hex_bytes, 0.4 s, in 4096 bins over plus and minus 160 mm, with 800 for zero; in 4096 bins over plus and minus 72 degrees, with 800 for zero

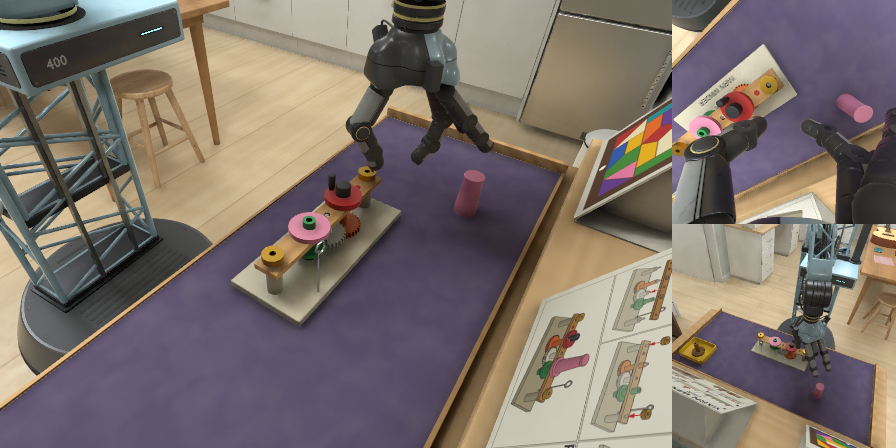R 104 331 543, 1 100 0, 95 -1 31, 44, tips 0 -35 175, 30 124 157, 0 33 178, -30 125 157. Camera 1277, 3 65 76, 100 -4 0

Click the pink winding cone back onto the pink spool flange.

809C398698017FF975B59800800800800800800800800800800800800
